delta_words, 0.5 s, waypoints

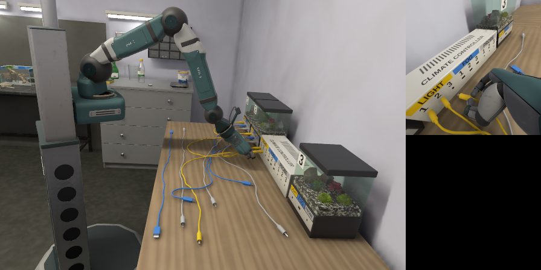R 232 448 1003, 53 65 54, 43 35 -83, 1, tips 18 33 108, 19 54 109, 7 45 62. Base. Camera 491, 3 35 94, 100 -8 0

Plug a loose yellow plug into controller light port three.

R right 20 down 12 away 13 tipaway 14 cw 17 tipleft 14 close 1t501521485i505478482m500501501 B500500500
